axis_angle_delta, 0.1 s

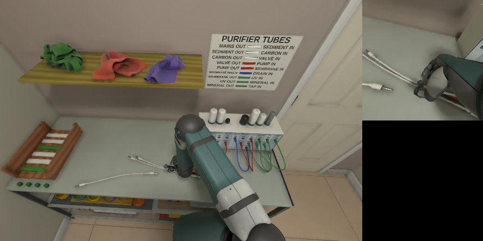R 486 265 833, -4 50 -86, 97 -18 -14, 8, tips 18 30 106, 18 64 108, 7 44 74. Base. Head 2 48. Camera 19 176 1794, 67 2 -74, 4 -100 0

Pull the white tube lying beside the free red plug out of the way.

position: -0.1 0.4 -0.1; rotation: 0.77 0.24 -0.59 1.1; gripper: 0.8; thumb: 0.0 0.0 0.0; index: 0.0 0.0 0.0; middle: 0.0 0.0 0.0
